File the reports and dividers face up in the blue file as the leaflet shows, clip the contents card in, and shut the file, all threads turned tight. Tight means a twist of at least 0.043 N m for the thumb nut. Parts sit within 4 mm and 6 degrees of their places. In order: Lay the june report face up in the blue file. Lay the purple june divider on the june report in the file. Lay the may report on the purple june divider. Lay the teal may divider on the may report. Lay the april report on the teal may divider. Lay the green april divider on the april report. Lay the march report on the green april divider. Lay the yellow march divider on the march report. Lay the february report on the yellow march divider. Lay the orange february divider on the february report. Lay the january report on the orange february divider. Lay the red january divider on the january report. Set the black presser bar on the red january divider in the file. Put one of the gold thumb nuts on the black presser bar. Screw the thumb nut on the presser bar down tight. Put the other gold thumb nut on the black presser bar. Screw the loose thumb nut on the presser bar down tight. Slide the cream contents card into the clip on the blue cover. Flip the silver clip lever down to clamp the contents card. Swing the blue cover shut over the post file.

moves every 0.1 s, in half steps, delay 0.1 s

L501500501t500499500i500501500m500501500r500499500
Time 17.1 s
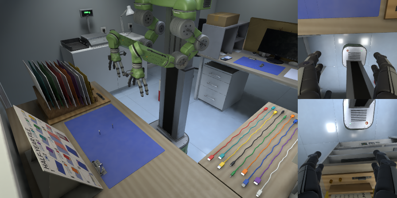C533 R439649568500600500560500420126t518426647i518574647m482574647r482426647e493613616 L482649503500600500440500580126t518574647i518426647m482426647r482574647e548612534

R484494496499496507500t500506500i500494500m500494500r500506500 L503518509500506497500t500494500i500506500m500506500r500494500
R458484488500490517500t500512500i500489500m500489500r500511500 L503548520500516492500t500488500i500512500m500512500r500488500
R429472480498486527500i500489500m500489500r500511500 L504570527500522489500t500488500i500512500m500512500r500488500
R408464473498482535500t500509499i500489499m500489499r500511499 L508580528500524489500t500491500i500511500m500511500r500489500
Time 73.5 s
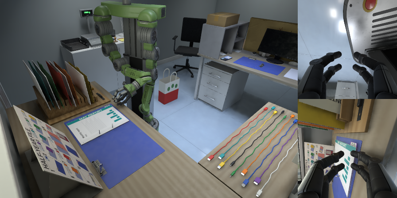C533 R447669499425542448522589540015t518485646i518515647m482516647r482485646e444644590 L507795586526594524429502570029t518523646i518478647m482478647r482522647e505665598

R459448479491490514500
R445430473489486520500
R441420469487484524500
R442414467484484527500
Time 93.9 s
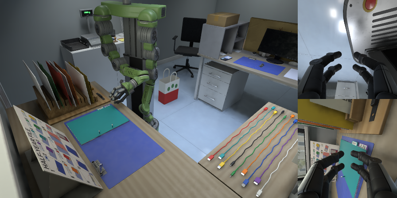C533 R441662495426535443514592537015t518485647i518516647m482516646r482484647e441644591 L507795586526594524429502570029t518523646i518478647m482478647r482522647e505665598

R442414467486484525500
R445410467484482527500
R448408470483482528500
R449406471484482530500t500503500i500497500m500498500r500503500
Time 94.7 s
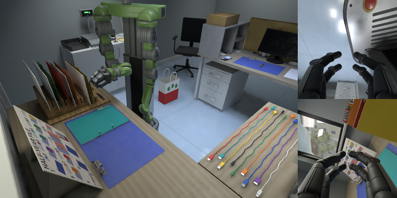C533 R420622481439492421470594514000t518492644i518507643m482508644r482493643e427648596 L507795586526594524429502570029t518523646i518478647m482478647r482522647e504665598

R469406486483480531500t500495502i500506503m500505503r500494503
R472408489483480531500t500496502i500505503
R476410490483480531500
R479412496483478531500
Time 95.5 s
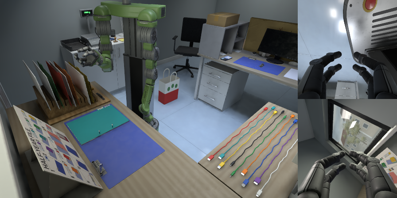C533 R412583476476452416433571479009t518488647i518512647m482512646r482488646e416648597 L506795586526594524429502570029t518523646i518478647m482478647r482522647e505665598

R486436514487478532500
R480446520493478532500t500502500i500499500m500499500r500501501
R472460525498480533500t500504498i500494497m500495498r500504498
R464474529504480533500t500501500i500499500m500499500r500501500e469438537 Le501500501
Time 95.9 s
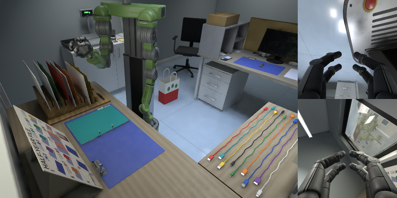C533 R408570479501444417423552463008t518488647i518512647m482512646r482488647e410642599 L506795586526594524429502570029t518523646i518478647m482478647r482522647e504665598

R459490532510480533500e470454532
R453500535515482533500t500499501i500502501r500499501e470472521 Le499496496
R449510536518484533500e467492510
R443516539518484533500e463502500
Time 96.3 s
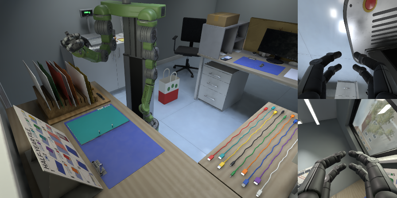C533 R400569486525454415418537456006t518489647i518511646m482511646r482489646e404632606 L506795586526594524429502570029t518523646i518478647m482478647r482522647e504665597

R433520549517484531500e459504496
R422524558515486530500e453502498 Le501500499
R416528563514488526500
R416530563511490523500
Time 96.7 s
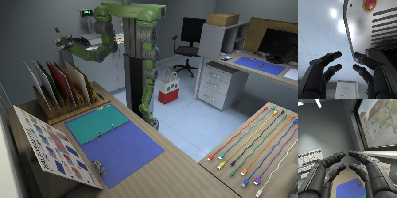C533 R385574497542472414416524452006t518489647i518511646m482511646r482489646e395633606 L507795586526594524429502570029t518523646i518478647m482478647r482522647e505666598

R415532562510492518500
R415530562507496516500
R415530562507498513500
R416530563507498513500
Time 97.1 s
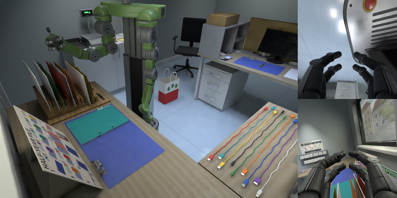C533 R366582510548484414415517450006t518489647i518511646m482511646r482489646e386631608 L506795586526594524429502570029t518523646i518478647m482478647r482522647e504665598

R415532562506496511500
R415532562506496511500
R415530559506498511500
R413530557507498510500
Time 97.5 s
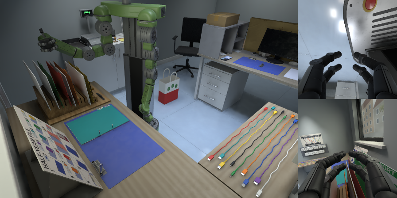C533 R347589524550492414415512449006t518489647i518511646m482511646r482489646e377630611 L506795586526594524429502570029t518523646i518478647m482478647r482522647e505665598

R412534548507496510500
R411540532506496511500
R411546501503494509500
R415550471503492506500
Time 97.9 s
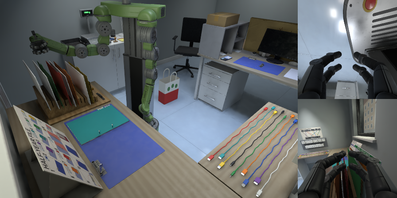C533 R328598532553500415415508447006t518489647i518511646m482511646r482489646e364625612 L506795586526594524429502570029t518523646i518478647m482478647r482522647e505665598

R424550443501492501500
R435548429501492501500
R451540430501494501500
R464528443500496500500e447448457
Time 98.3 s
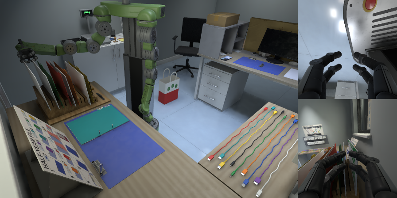C533 R312609521559501420420508441006t518489647i518511646m482511646r482489646e347615604 L506795586526594524429502570029t518523646i518478647m482478647r482522647e504665598

R482516467e469474474 Le501500499
Re492498491
hold
hold
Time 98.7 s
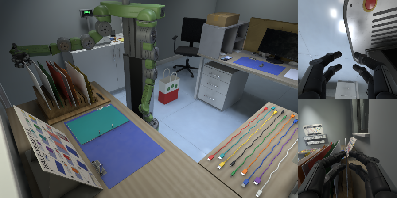C533 R308612515561500420421508440006t518489647i518511646m482511646r482489646e340607598 L506795586526594524429502570029t518523646i518478647m482478647r482522647e505665598

hold
hold
R504498499
R507496499
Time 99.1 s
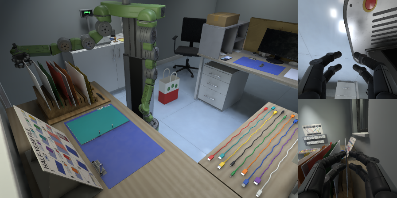C533 R308612515560500420420508440006t518489647i518511646m482511646r482489646e340608598 L506795586526594524429502570029t518523646i518478647m482478647r482522647e505665598

hold
hold
hold
R511500494
R520502486
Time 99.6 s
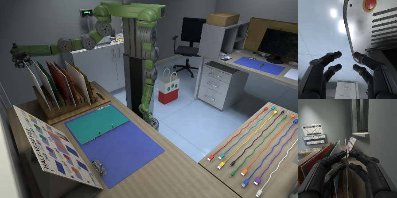C533 R308612515560500420420508440006t518489647i518511646m482511646r482489646e340609598 L506795586526594524429502570029t518523646i518478647m482478647r482522647e505665598

R520500486
R513498490499498501500
R509498494
R507498496t500503500i500498500m500498500r500502500
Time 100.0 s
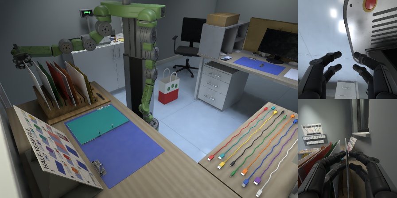C533 R311612512560501420421507440006t518489647i518511646m482511646r482489646e342610597 L506795586526594524429502570029t518523646i518478647m482478647r482522647e505665598

R506498497t500505500i500495500m500496500r500504500
R504496499t500505500r500504500
R506496500t501500500i500495500m500496500r500504500
Rt500502499i500498499m500499499r500501499
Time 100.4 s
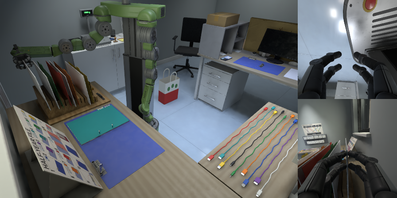C533 R311612511561500421421507439001t518492647i518508647m482509647r482491647e342610596 L506795586526594524429502570029t518523646i518478647m482478647r482522647e505665598

Rt500512494i500483491m500484492r500516492
R503498500t500523487i500470481m500471482r500529482
Rt500529481i500462472m500463473r500537473
R501492501t500527482i500463473m500464474r500536474
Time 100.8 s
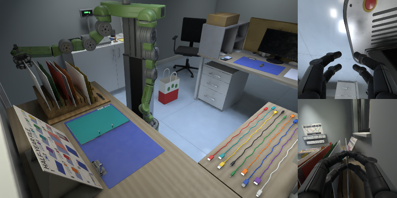C533 R312612511561500421421507439000t518493646i518507646m482507646r482493646e342610596 L506795586526594524429502570029t518523646i518478647m482478647r482522647e505665598

R500472503t500527483r500535475
R497444503m500465475
R496416501499502499500r500535476
R499398496496502496500
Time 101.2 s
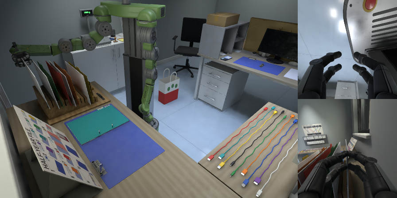C533 R311607511561501421421507439000t518494646i518506646m482506645r482494645e342608596 L506795586526594524429502570029t518523646i518478647m482478647r482522647e505665598

R509390483490502493500
R517392472485500490500
R521394468483500489500
R521394468485502487500
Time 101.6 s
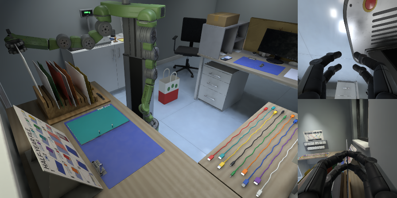C533 R312585508560494420421507440000t518494646i518506646m482506645r482494645e341600594 L506795586526594524429502570029t518523646i518478647m482478647r482522647e505665598

R523394469485504487500
R528398469483504486500
R544406468483504483500
R565420466485506479500
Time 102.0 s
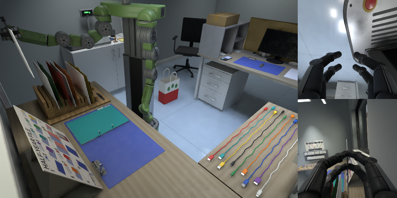C533 R316562501558480421420508440000t518494646i518506646m482506645r482494645e343594590 L506795586526594524429502570029t518523646i518478647m482478647r482522647e505665598

R586452468487508476500
R605480472490510476500e583580499
R613498475492510474500
R616500478492510474500
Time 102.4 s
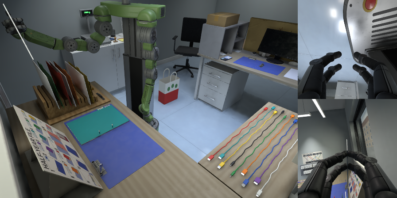C533 R332551493549466420419516444000t518494646i518506646m482506645r482494645e356605587 L506795586526594524429502570029t518523646i518478647m482478647r482522647e505665598

R615504479492510474500
R613506481492510472500
R612510479492510472500
R610512481493510473500
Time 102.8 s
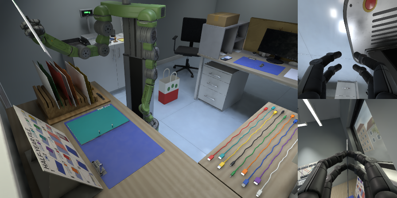C533 R356552488535454418419529450000t518494646i518506646m482506645r482494645e377621590 L506795586526594524429502570029t518523646i518478647m482478647r482522647e505665598

R612514482493510473500
R612516482490510473500
R610518484492510472500
R609522485492510472500m500466477r500535476
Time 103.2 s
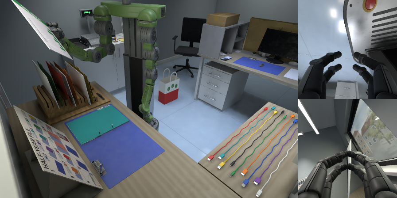C533 R380555484518445418422542454000t518494646i518506645m482506645r482494645e394630595 L506795586526594524429502570029t518523646i518478647m482478647r482522647e505665598

R605532487493512470500
R596550489496514467500
R581570496499518467500
R564586502502518467500
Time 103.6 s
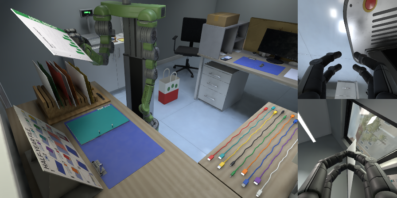C533 R402562480498441420428557460000t518493646i518506645m482506644r482493645e408638597 L506795586526594524429502570029t518523646i518478647m482478647r482522647e505665598

R547594507503518469500
R537598512504518470500
R535598516504518470500
R535598516503518472500
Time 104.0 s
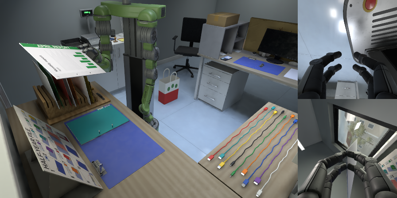C533 R413583481475447419438573471000t518493646i518506645m482506644r482493646e416650600 L507795586526594524429502570029t518523646i518478647m482478647r482522647e505665598

R537598514503518472500
R537600514504518473500
R537600517503516475500t500528482i500465475m500467478r500536475
R537600520503516475500
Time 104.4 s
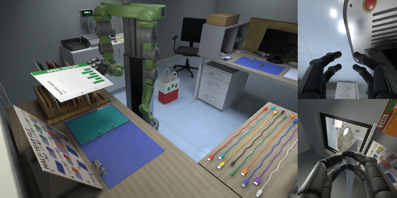C533 R421605484454457422451585482000t518493646i518505645m482506644r482493646e422654602 L507795586526594524429502570029t518523646i518478647m482478647r482522647e505665598

R537598520503516475500
R538596519504516476500
R539596520504516476500
R542596523504514476500
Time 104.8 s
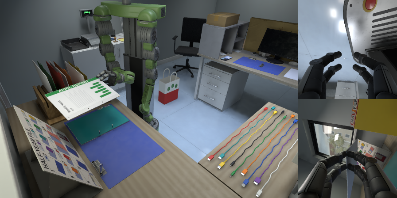C533 R429627488439470426466593490000t518493646i518506645m482506645r482493646e428655600 L507795586526594524429502570029t518523646i518478647m482478647r482522647e505665598

R542594523503514477500
R541588521503514480500
R535572519503510483500
R527554516503508486500
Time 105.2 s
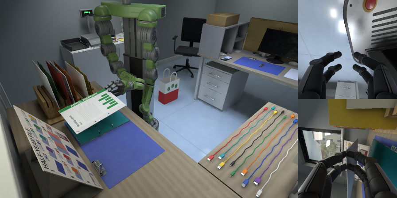C533 R438648493428482433480598496000t518493646i518505645m482506645r482493646e436653596 L507795586526594524429502570029t518523646i518478647m482478647r482522647e505665598

R513528510
hold
Rt500528481i500465476m500467479r500537474
R497498503
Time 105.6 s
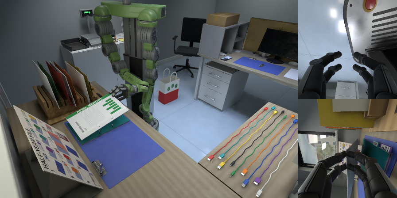C533 R442656495425488435486599498000t518493646i518505645m482506645r482493646e440651594 L507795586526594524429502570029t518523646i518478647m482478647r482522647e505665598

R499500501497500500500
R499510501496500499500
R497522500494502497500
R497524500496502496500
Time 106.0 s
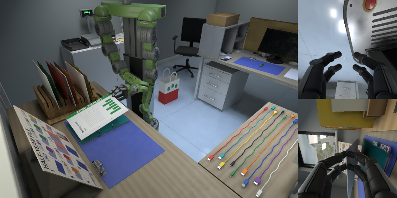C533 R442657495425488435487599497000t518493646i518506645m482506645r482493646e440651594 L507795586526594524429502570029t518523646i518478647m482478647r482522647e505665598

R497516500496502496500
R497512500
R499508501497500500500
R500508503
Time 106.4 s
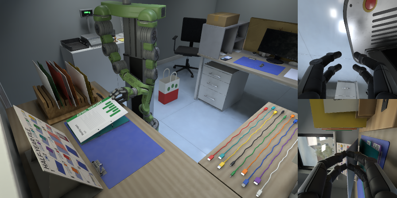C533 R441662495423489437489599496000t518493646i518506645m482506645r482493646e442650592 L507795586526594524429502570029t518523646i518478647m482478647r482522647e505665598

R500510503
R500512503
R500512503
R500506503504500504500
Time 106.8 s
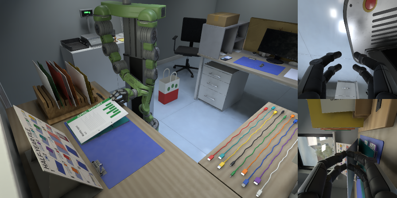C533 R442664495424489436489599495000t518493646i518506645m482506645r482493646e442650592 L507795586526594524429502570029t518523646i518478647m482478647r482522647e505665598

R500502503508498509500
R499500501510498510500
R499498501510500510500
R500496500510500507500
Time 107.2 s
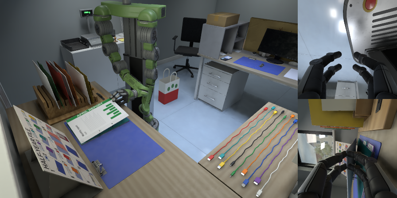C533 R442665495425488435485599500000t518494646i518506645m482506645r482493646e442650592 L507795586526594524429502570029t518523646i518478647m482478647r482522647e505665598

R501498501510500507500t500529481m500468480r500537473
R501498501506502506500
hold
hold
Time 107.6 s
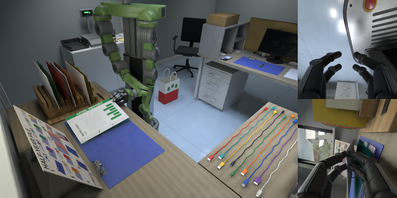C533 R442665495425489435480598507000t518494646i518506645m482506645r482493646e442650592 L507795586526594524429502570029t518523646i518478647m482478647r482522647e505665598

R499500501500500500500
R499500501503500497500t500522487i500472484m500475486r500529481
R497500503510502487500t500508496i500490496m500491496r500511495
R499500501517506477500t500499500i500500501m500501500r500499500
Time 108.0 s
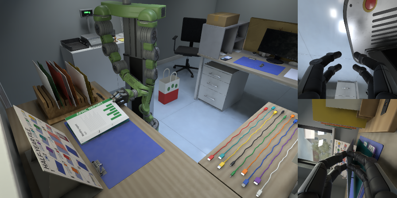C533 R442665494425491435481598509000t518494646i518506645m482506645r482493646e442650592 L507795586526594524429502570029t518523646i518478647m482478647r482522647e505665598

R499502501520508472500t500499500i500501500r500499500
R501504501521506470500t500498500i500501499m500501500r500498500
R499506501523506472500t500498500i500501499m500501500r500498500
R499508501523506472500t500496500i500503499m500503500r500496500
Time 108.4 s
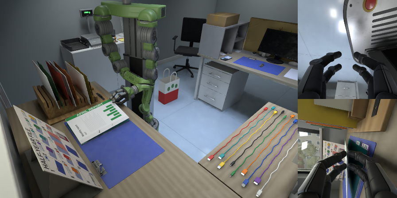C533 R442667495423516439502597524002t518491646i518509646m482508646r482491646e442649592 L507795586526594524429502570029t518523646i518478647m482478647r482522647e505665598

R499510501523508469500m500504499
R499510501520506472500t500499500i500501499m500502500r500499500
R499504501513504482500t500497500i500503499m500503500r500497500
Rt500497500i500504500m500503501
